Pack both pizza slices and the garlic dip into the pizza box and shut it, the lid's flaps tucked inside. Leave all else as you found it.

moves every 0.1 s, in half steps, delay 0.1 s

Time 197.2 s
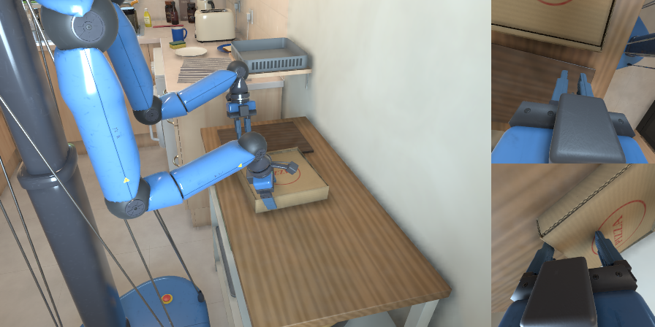C533 R516669467526591533504465594082e433622406 L495658533507596474404500472022e420620516

hold
hold
R498484491 L490492504503500495508
R497464481 L476482506505500490521
R488446462 L461470507505500488500
R474440443 L454464508508500488528
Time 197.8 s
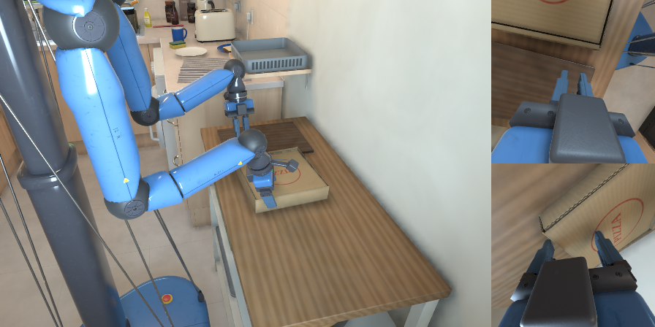C533 R515664464526591532504466594082e431622405 L492656534512596476404505472025e414621514

R466440434 L458470507508500491500
R466444434 L470478505505500493500
R475456445 L486488502502500496500
R484468461
R491482478 L501502502
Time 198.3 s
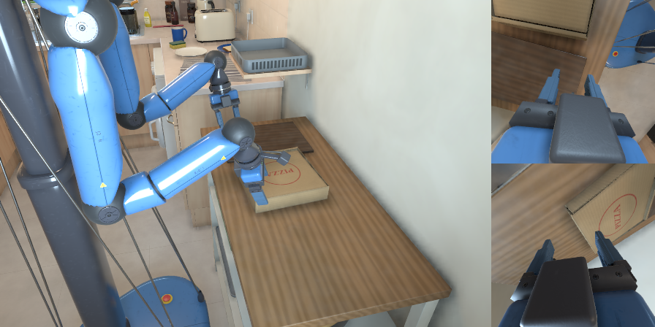C533 R507649448526591532504466594082e421621401 L484649535520596480405514473050e408622510

hold
R499500498
hold
hold
hold
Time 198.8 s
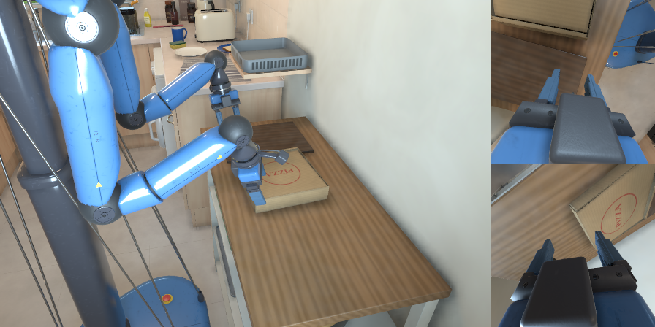C533 R506648446526591532504466594082e421621401 L484649535519596480405514473050e408622510

hold
hold
hold
hold
hold
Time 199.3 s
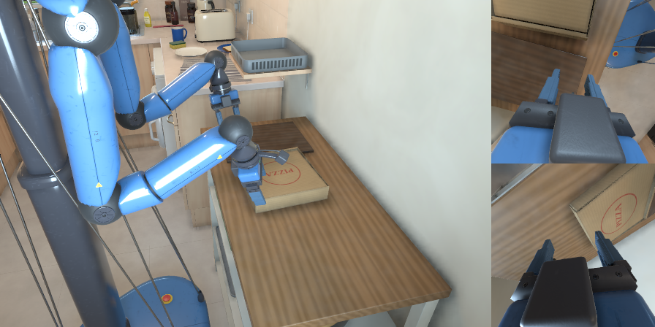C533 R506648446526591532504466594082e421621401 L484649535519596480405513473050e408622510

hold
hold
hold
hold
